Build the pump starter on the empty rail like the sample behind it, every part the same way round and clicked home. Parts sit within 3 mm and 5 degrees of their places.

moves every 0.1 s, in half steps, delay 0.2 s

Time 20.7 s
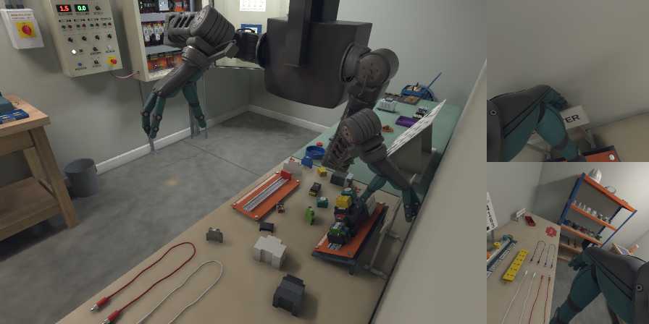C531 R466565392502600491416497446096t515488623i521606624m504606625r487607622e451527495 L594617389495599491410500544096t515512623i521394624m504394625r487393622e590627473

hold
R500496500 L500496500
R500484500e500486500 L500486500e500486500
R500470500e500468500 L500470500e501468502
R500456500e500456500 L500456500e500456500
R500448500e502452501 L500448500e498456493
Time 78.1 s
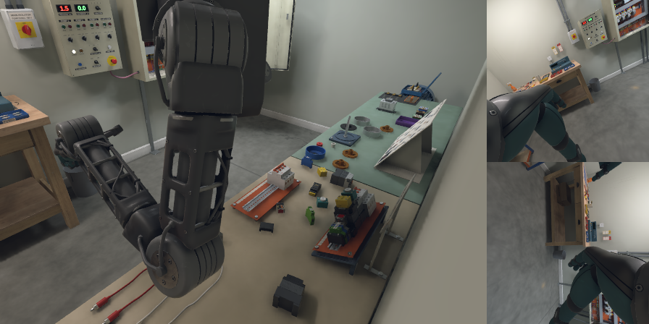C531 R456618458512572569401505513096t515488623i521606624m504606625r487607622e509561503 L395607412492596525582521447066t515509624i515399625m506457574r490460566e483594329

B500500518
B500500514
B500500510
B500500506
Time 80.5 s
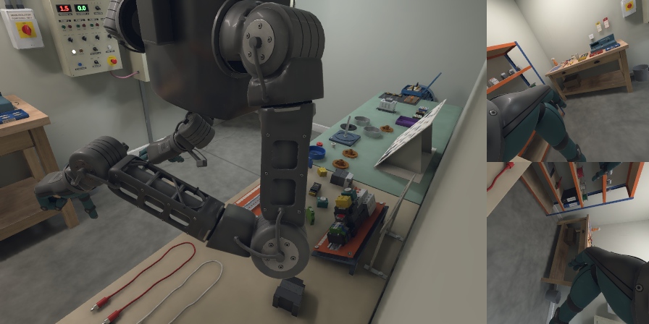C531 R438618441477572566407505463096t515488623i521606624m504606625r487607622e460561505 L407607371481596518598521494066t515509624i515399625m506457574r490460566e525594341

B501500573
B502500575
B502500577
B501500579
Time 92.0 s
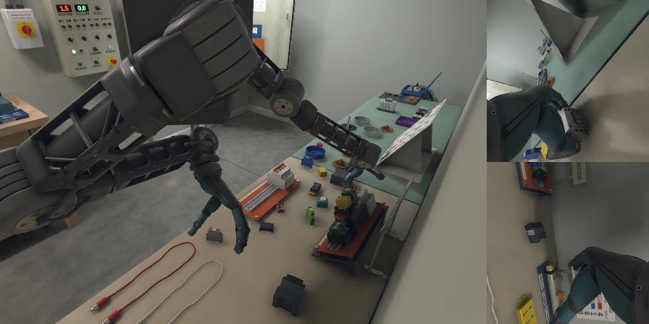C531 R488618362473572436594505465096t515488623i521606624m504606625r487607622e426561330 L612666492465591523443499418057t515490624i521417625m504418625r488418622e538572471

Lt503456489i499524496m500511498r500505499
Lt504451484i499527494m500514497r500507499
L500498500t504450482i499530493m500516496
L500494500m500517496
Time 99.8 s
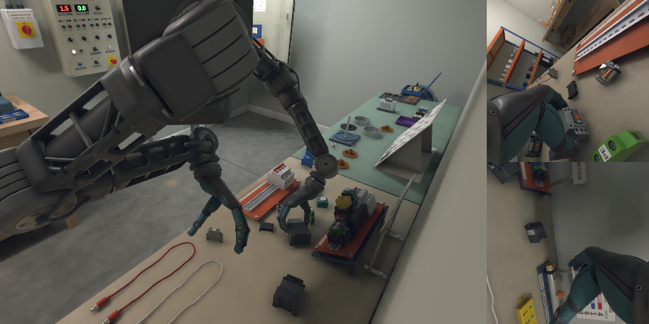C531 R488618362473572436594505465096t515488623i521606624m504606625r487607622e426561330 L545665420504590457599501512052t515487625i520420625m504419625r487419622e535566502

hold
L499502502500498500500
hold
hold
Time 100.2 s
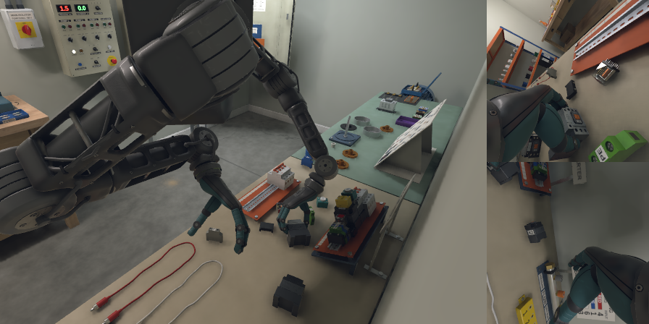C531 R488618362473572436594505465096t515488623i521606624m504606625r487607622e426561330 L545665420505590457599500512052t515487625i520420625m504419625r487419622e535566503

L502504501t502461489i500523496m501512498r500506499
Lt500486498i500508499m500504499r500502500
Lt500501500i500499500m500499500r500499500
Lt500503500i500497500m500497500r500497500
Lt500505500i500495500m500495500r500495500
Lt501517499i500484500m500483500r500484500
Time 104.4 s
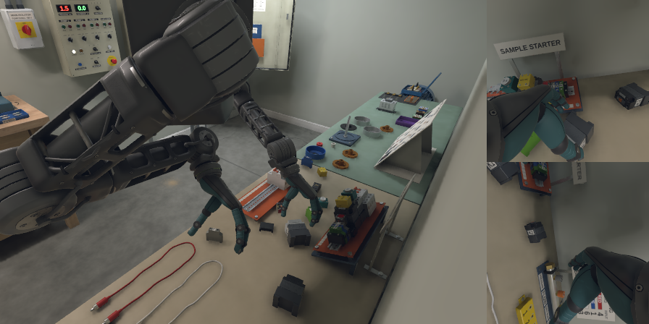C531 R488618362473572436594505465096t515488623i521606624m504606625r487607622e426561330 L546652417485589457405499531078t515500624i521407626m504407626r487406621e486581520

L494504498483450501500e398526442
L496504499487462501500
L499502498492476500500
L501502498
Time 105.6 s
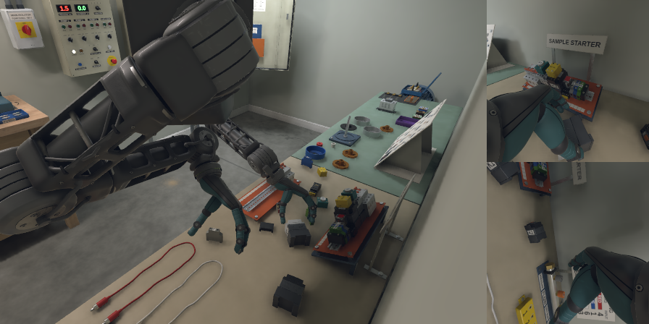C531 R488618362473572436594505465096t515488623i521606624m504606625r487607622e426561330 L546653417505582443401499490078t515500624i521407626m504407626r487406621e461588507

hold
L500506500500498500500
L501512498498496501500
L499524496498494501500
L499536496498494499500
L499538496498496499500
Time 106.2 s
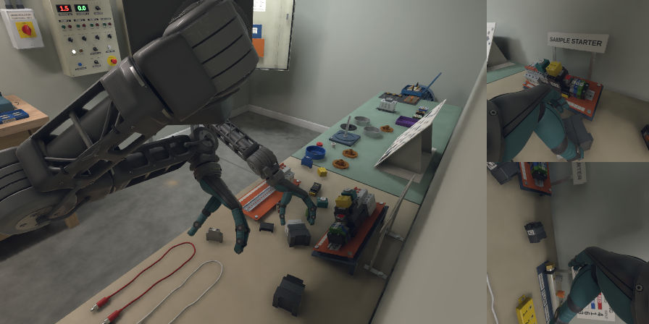C531 R488618362473572436594505465096t515488623i521606624m504606625r487607622e426561330 L546655416506582443401498487078t515500624i521407626m504407626r487406621e460588504

L500532500
L502520501
L500512500
hold
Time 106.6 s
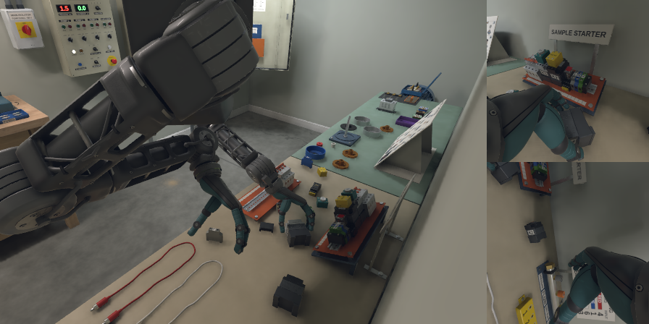C531 R488618362473572436594505465096t515488623i521606624m504606625r487607622e426561330 L546662416507581442401498485078t515500624i521407626m504407626r487406621e459590500

hold
hold
L500500500
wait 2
Lt500494500i500504500m500505500r501506500
hold
Lt500494500i500504500m500505500r500506500
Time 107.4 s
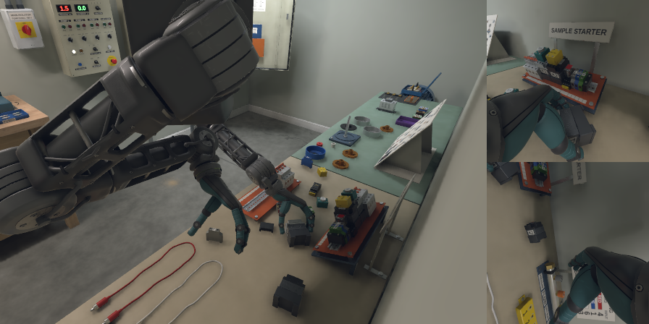C531 R488618362473572436594505465096t515488623i521606624m504606625r487607622e426561330 L546663416507581442401498485077t515500624i521407626m504407626r487406621e459590500

Lt500495500i500504500m500505500r500505500
Lt500495500i500504500m500505500r500505500
Lt500495500i500504500m500505500r500505500
Lt500495500i500504500m500505500r500501500
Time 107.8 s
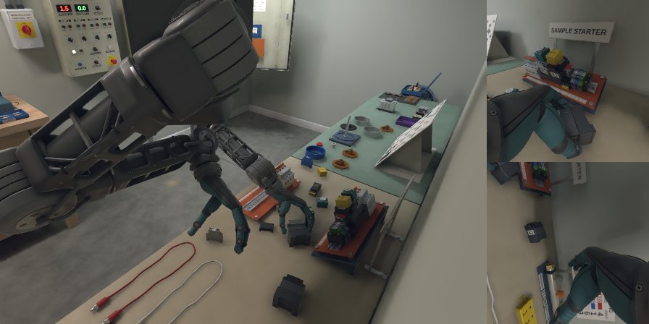C531 R488618362473572436594505465096t515488623i521606624m504606625r487607622e426561330 L546663416507581442401498485064t515492624i521413626m504414626r488414621e459590500

Lt500496500i500504500m500505500r500499500
Lt500501500i500504500m500500499
Li500505500
Lt501482498i499509499m500506499r500502500
Lt502462492i499518497m500512498r500505500
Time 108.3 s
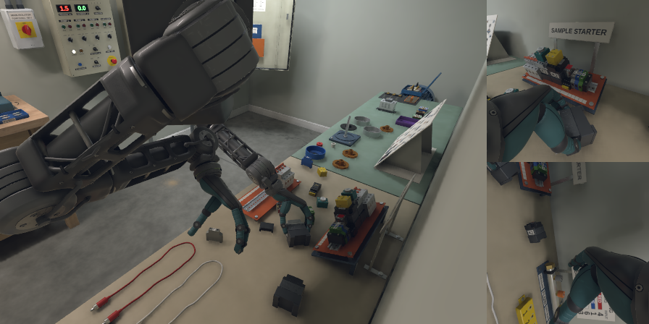C531 R488618362473572436594505465096t515488623i521606624m504606625r487607622e426561330 L546663416507581442401498485057t515490624i521418626m504417625r488415621e459590500

Lt504449483i499526494m501516497r500507500
Lt504451483i500527494r500507500
L502498501t504451482i500529493m501518496r500507499
L502494501
L500484500502500501500e506496514
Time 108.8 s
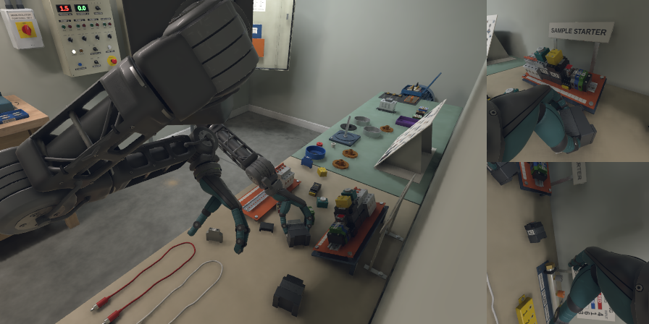C531 R488618362473572436594505465096t515488623i521606624m504606625r487607622e426561330 L546663416507581442401498485052t516486625i521419625m504418625r487418622e459590500

L499472502504502499500e509494521
L500466506513506499500e515492527
L497462512522512502500e524492532
L493466519534520503500
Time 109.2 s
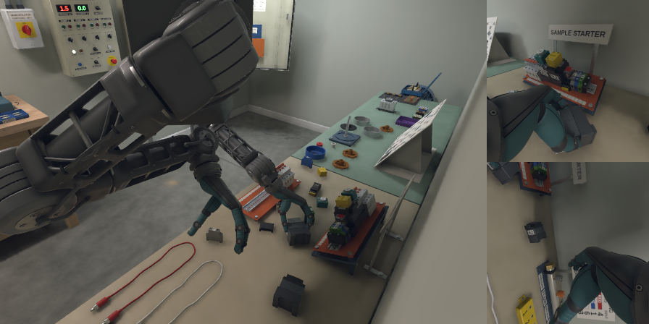C531 R488618362473572436594505465096t515488623i521606624m504606625r487607622e426561330 L546659416507583444401499486052t516486625i521419625m504419625r487418621e461589503

L489472530543524502500
L484478543550528499500
L479480554553528496500
L473480565554528494500
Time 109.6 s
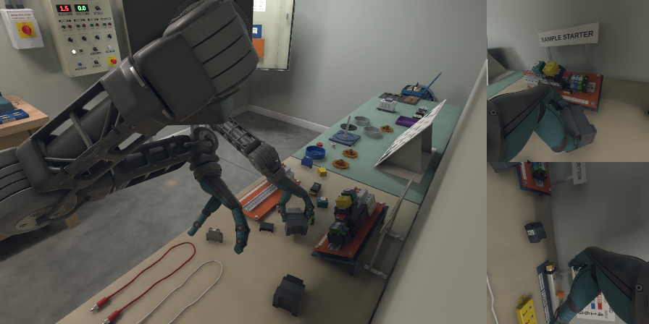C531 R488618362473572436594505465096t515488623i521606624m504606625r487607622e426561330 L544653422499595467400499501052t516486625i521419625m504419625r487418621e467587511

L469482572552528492500
L466484578553528490500e502468546
L465484582551528487500e497464547
L465486582552526485500e491462545
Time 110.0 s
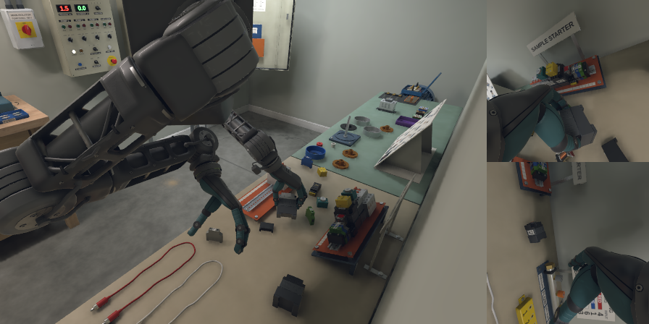C531 R488618362473572436594505465096t515488623i521606624m504606625r487607622e426561330 L538650438501600506402500522052t516486625i521419625m504419625r487419621e468582519

L465488580550526483500
L466492571549528480500
L470496564548528476500
L475500553546526476500
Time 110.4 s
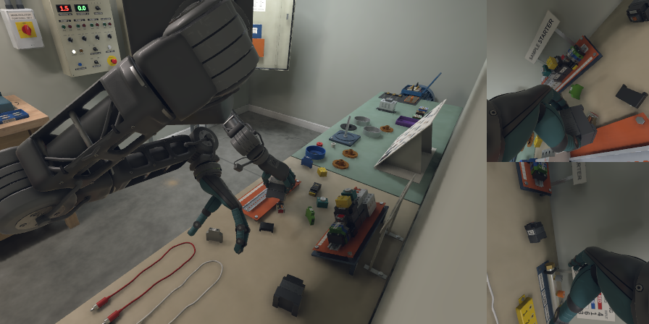C531 R488618362473572436594505465096t515488623i521606624m504606625r487607622e426561330 L531647458520588543410500543052t517486625i521419625m504419625r487419621e466573528

L478504542542524474500
L485512531536522477500
L490518522526518482500
L498522514518510488500
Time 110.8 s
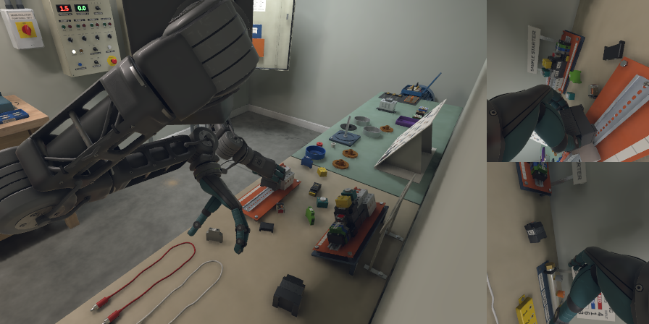C531 R488618362473572436594505465096t515488623i521606624m504606625r487607622e426561330 L527647467542569559418500557052t517486625i521419625m504419625r487419621e463570530

L504524509
L505522505502500499500
L505514505t501451481r501507500
L501508502
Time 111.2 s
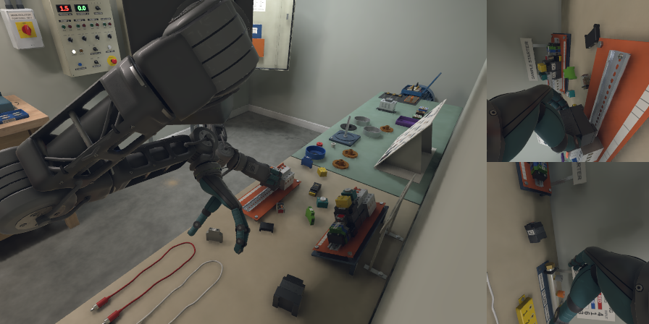C531 R488618362473572436594505465096t515488623i521606624m504606625r487607622e426561330 L527652470550559563422500563052t517486625i521419625m504419625r487419621e463572529

hold
hold
hold
hold
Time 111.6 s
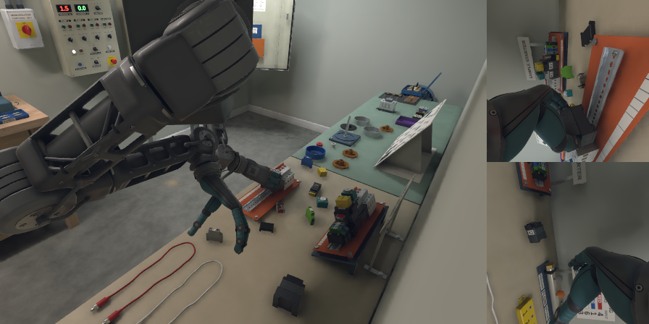C531 R488618362473572436594505465096t515488623i521606624m504606625r487607622e426561330 L527653471550559563422500563052t517486625i522419625m504419625r488419622e463572529

hold
L509502498512500503500
L517504499521502508500
L519508497520500510500
L512508501512500510500
L506510502505500505500
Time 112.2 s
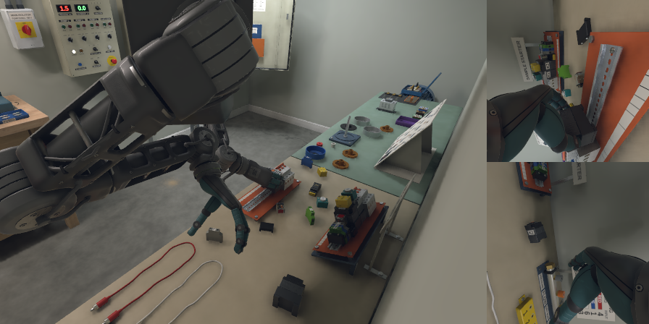C531 R488618362473572436594505465096t515488623i521606624m504606625r487607622e426561330 L530654471549555568423491563052t517486625i522419625m504419625r488419622e464575526

L503508503t500451482
L501504502
L499502504
L496500505
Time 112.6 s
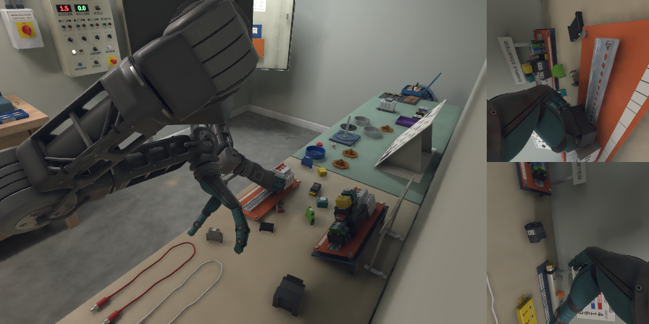C531 R488618362473572436594505465096t515488623i521606624m504606625r487607622e426561330 L531656471547554570423486562052t516486625i522419625m504419625r488419622e465576525

L496500507499500498500
L496500507495500495500
L495502505493500490500
L495504505491500489500
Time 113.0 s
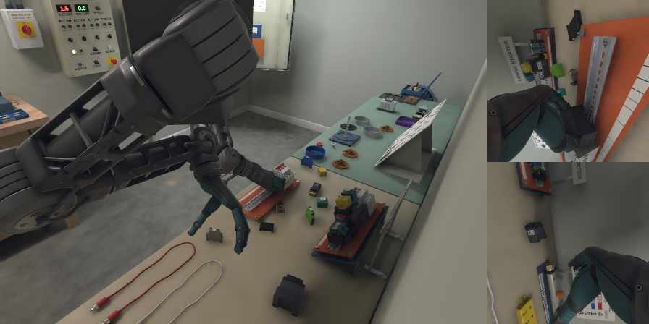C531 R488618362473572436594505465096t515488623i521606624m504606625r487607622e426561330 L530656472548554570423488562052t516486625i522419625m504419625r488419622e464575526

L495506503491500489500
hold
L498504499499500498500
hold
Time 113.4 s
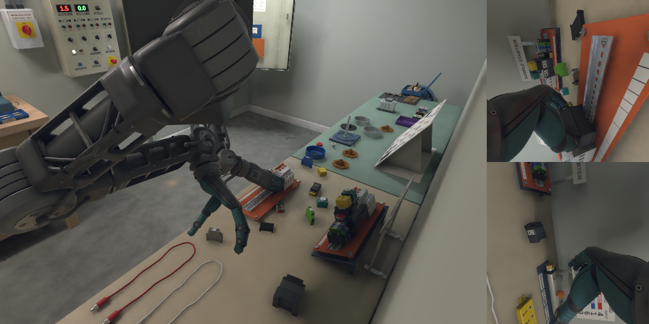C531 R488618362473572436594505465096t515488623i521606624m504606625r487607622e426561330 L530657473552554566422498563052t515486625i521419625m504419625r488418622e463574527

hold
L499510502t504447478i499531492m500519495r501508498
L501520504t505445476i499533492m500520495r501509498e509506496
L500528506t506444475i499533491
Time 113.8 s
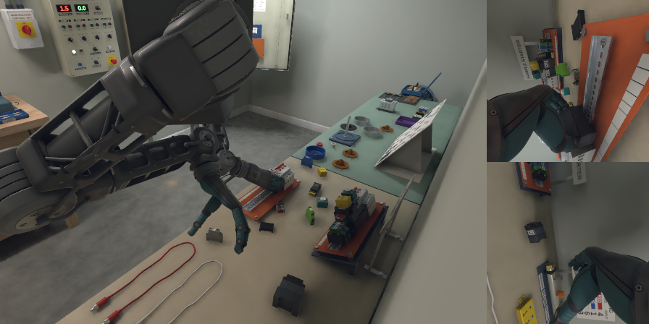C531 R488618362473572436594505465096t515488623i521606624m504606625r487607622e426561330 L530657473552554566422499563052t513486624i521419625m504419625r488418622e463575526

L499530510t509444475r500509499
L499528510
L499526510
hold
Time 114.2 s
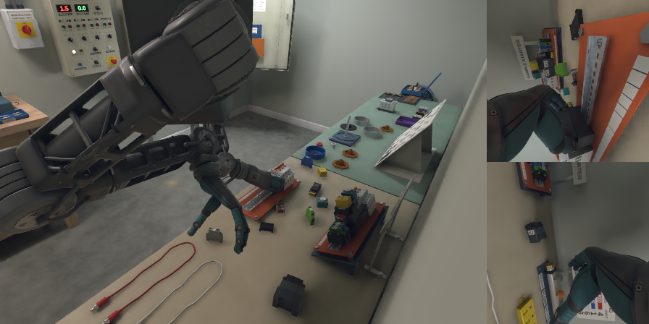C531 R488618362473572436594505465096t515488623i521606624m504606625r487607622e426561330 L530658473553553566422500562052t509487624i519420625m502419625r487419621e464576525

hold
L500514508
L500504506
L499496504
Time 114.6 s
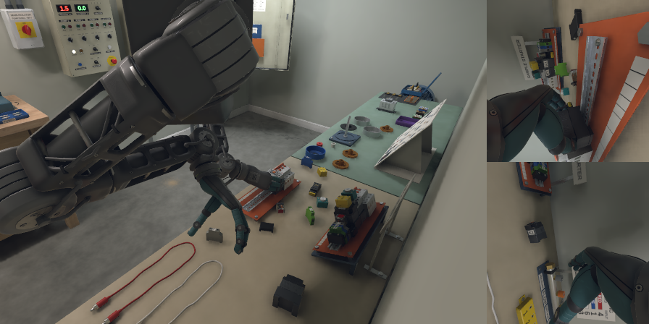C531 R488618362473572436594505465096t515488623i521606624m504606625r487607622e426561330 L530658473553553566422500562052t510487624i519420625m502419625r487419621e464576525

L500490500
L500490500
hold
hold
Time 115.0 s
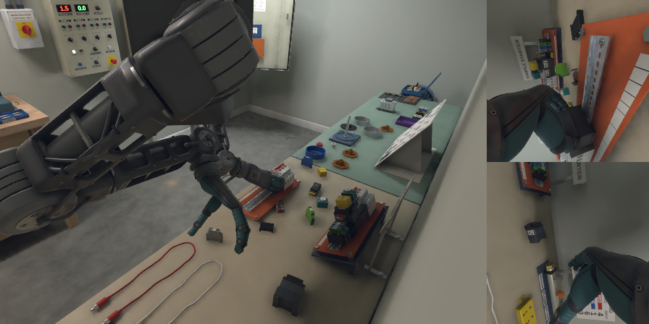C531 R488618362473572436594505465096t515488623i521606624m504606625r487607622e426561330 L530657473552555566422498563052t515487624i521420625m504419625r488419621e464575527

hold
L501496498t501468493i500517497m500510498r500504500
Lt499500500i500501500m500501500r500500501
Lt500502500i500498500m500498500r500498500
L500498500t500503499i500496500m500496500r500496500
L500500500500500500500t500511499i500490500m500490500r500489499
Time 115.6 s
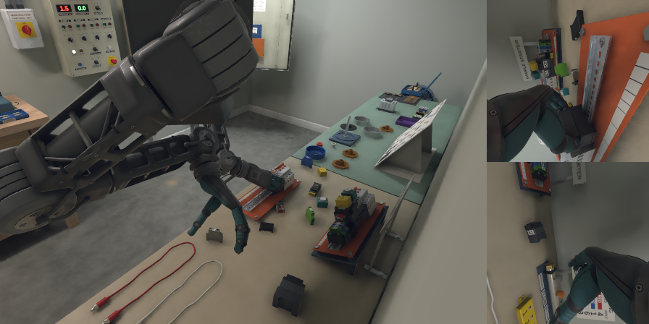C531 R488618362473572436594505465096t515488623i521606624m504606625r487607622e426561330 L530657473552554566422498563056t515490624i521418625m504418626r488418622e464574527

L500498500t500516499i500483500m500485500r500486500
L498488499t500510500i500490500m500491500r500492500
L498478499t500502501i500499500m500498500
L499462498t500497501
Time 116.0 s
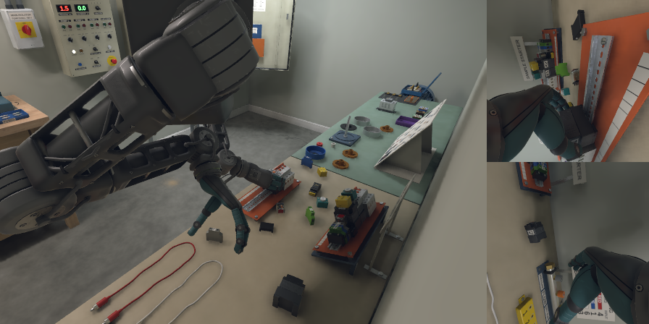C531 R488618362473572436594505465096t515488623i521606624m504606625r487607622e426561330 L530656473552554566422498563081t515502623i521405626m504406626r488406622e464574527

L499448496
L499440489492500506500t500498500r499501500
L499444481484498512500
L503458461474494520500
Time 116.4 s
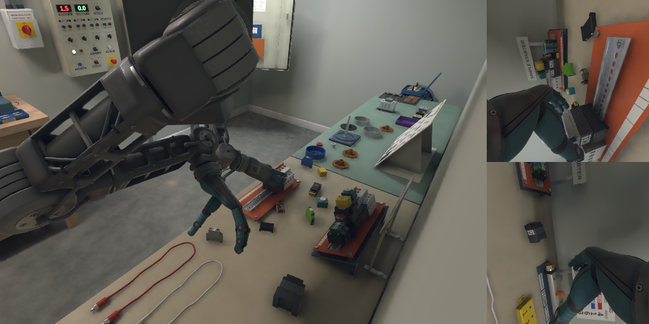C531 R488618362473572436594505465096t515488623i521606624m504606625r487607622e426561330 L529646472551557565422498563078t515500624i521407626m504407626r488406622e463570531

L504474441465492528500
L508488419458492532500e520520487
L510496405456494531500
L513502396459494528500
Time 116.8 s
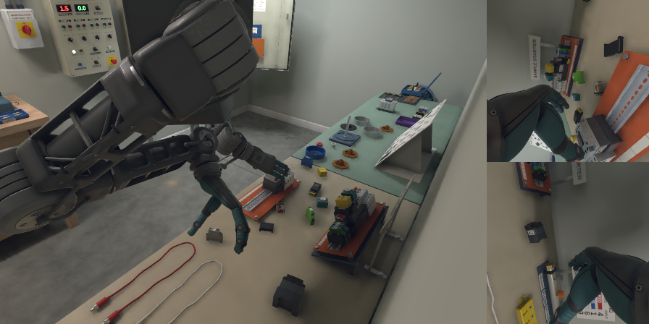C531 R488618362473572436594505465096t515488623i521606624m504606625r487607622e426561330 L529640462538575554420497560078t515500624i521407626m504407626r487407622e465570531

L509504393461494527500
L510506391464494523500
L509508393467494522500e524550438
L509510393469494522500e526546437
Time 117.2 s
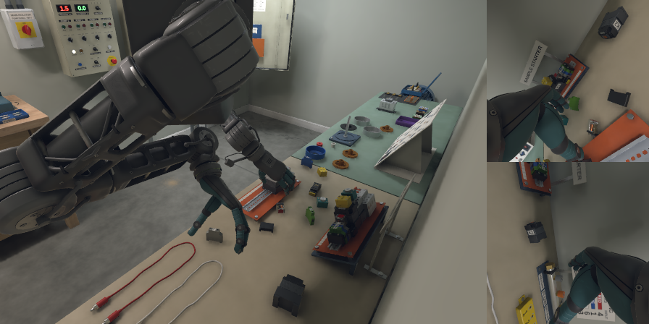C531 R488618362473572436594505465096t515488623i521606624m504606625r487607622e426561330 L531642436517595527418498557078t515500624i521407626m504407626r487407622e469580521

L510510391467494520500e523542434
L508510390468494518500
L508512390468496518500
L509512393467496520500
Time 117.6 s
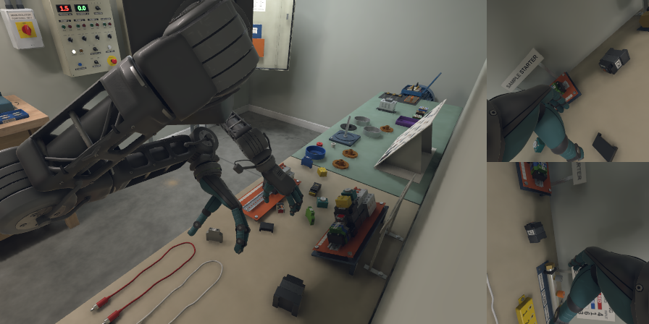C531 R488618362473572436594505465096t515488623i521606624m504606625r487607622e426561330 L532644415503600508416498554078t515500624i521407626m504407626r487407622e474590506

L509514393465494519500
L509514394463494521500
L508516396461494520500e522514442
L509516401456492523500e522510450
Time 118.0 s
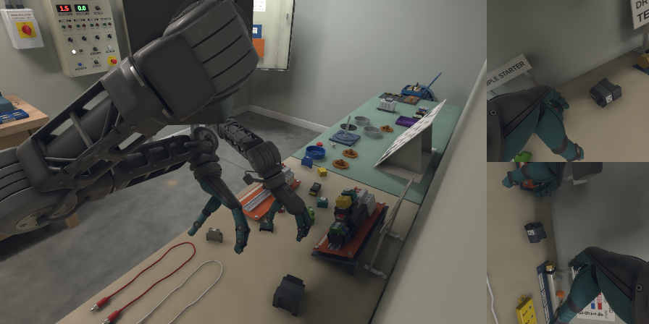C531 R488618362473572436594505465096t515488623i521606624m504606625r487607622e426561330 L533646391489598484414498551078t515500624i521407626m504407626r487407622e477595492

L507518407452492524500e523508456
L507518421452492524500
L507518440455492521500
L504514464465494515500
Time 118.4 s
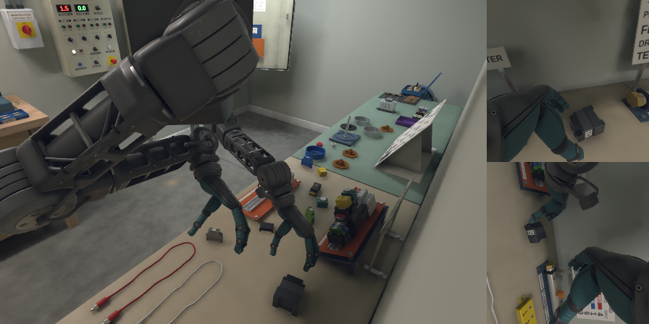C531 R488618362473572436594505465096t515488623i521606624m504606625r487607622e426561330 L534649367473582450411499546078t515500624i521407626m504407626r487407622e482597482

L501510482478496511500
L502504494490498506500
hold
hold
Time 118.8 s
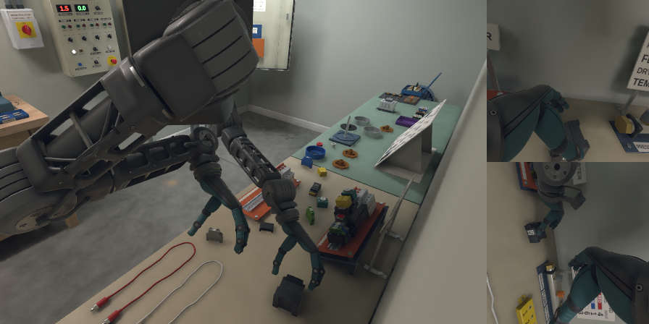C531 R488618362473572436594505465096t515488623i521606624m504606625r487607622e426561330 L535651361468570436410499544078t515500624i521407626m504407626r487407622e486597481

hold
hold
L497506497
L495512495
L493524494
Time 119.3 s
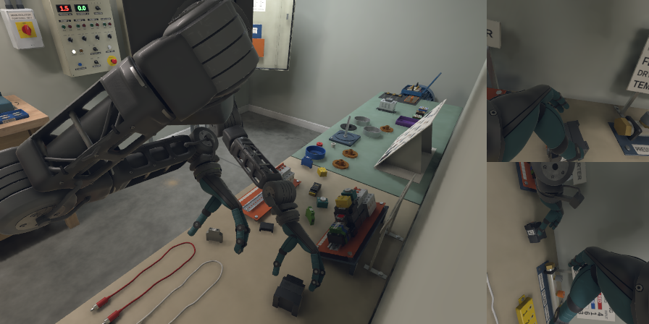C531 R488618362473572436594505465096t515488623i521606624m504606625r487607622e426561330 L535651361468569435410499543078t515500624i521407626m504407626r487407622e486597481

L493534494501500498500
L497538497
L499534498
L502522501
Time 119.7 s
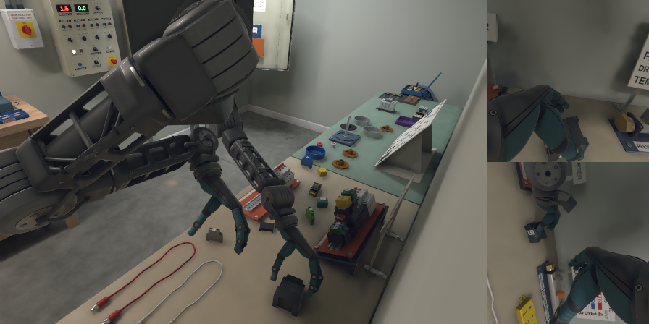C531 R488618362473572436594505465096t515488623i521606624m504606625r487607622e426561330 L533657360469570436410500544078t515500624i521407626m504407626r487407622e487597478

L500512500
hold
hold
hold
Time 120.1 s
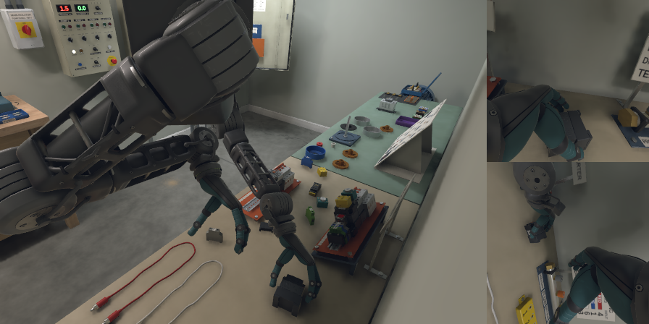C531 R488618362473572436594505465096t515488623i521606624m504606625r487607622e426561330 L533661360469570436410500543078t515500624i521407626m504407626r487407622e488597478

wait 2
Lt500494500i500504500m500504500r500505500
hold
Li500504500m500504500r500505500
Lt500495500i500504500m500505500r500505500
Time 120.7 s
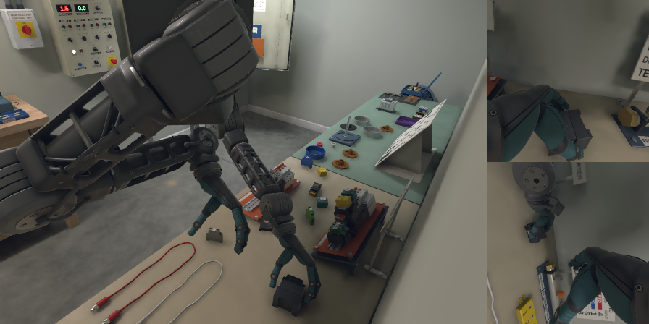C531 R488618362473572436594505465096t515488623i521606624m504606625r487607622e426561330 L533661360469570436410500543071t515496624i521410626m504410626r487410622e488597478

Lt500495500i500504500m500505500r500505500
Lt500495500i500504500m500505500r500505500
Lt500495500i500504500m500505500r500505500
Lt500496500i500504500m500505499r500505500
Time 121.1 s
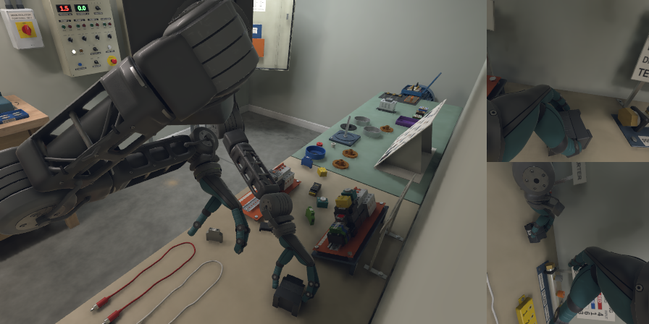C531 R488618362473572436594505465096t515488623i521606624m504606625r487607622e426561330 L533661360469570436410500543060t515490624i521415626m504415626r487416622e488597478

Lt500501500i500504500m500506499r501500500
Li500505500m500500499r500499500
Lt499500500i500500499m499500500r500500499
Lt501480498i500508499m500505499r500503500
Lt503461491i499518497m500511498r500505499
